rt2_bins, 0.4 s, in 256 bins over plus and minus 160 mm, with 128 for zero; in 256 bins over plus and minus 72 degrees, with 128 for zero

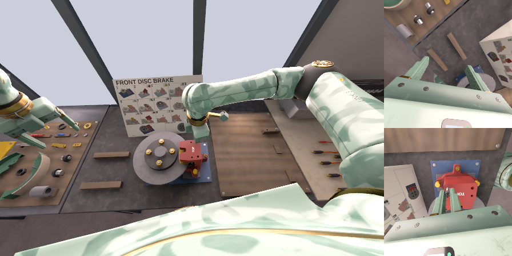R 376 -90 158, -1 0 -100, -100 -4 1, 12. L 430 368 246, 0 0 -100, 53 -85 0, 89. Base. Head -12 54. Camera 116 -15 602, 57 -12 -81, -21 -98 0

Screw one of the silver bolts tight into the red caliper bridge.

0 128 128 117 128 128 107 255 128 128 128 128 128 128 48 128 128 128 128 128
